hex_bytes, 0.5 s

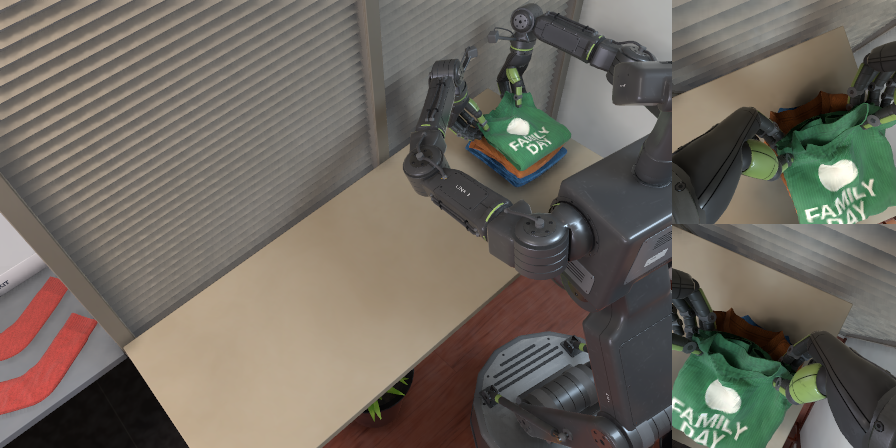R 354 1191 1273, 19 63 -76, -43 74 51, 3, tips 16 39 124, 22 56 125, 5 56 125, -12 51 122, -27 52 109. L 256 1188 1188, 70 64 -32, 43 -74 -52, 1, tips 15 -40 123, 19 -58 125, 4 -55 125, -13 -51 122, -28 -52 110. Base. Camera 1290, -9 79 60, 99 12 0

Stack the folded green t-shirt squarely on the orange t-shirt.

828808815800800800FFD8008008008008008008008008008008008008008008007DA8017F7800800800FFF800800800800800800800800800800800800800800800800800800
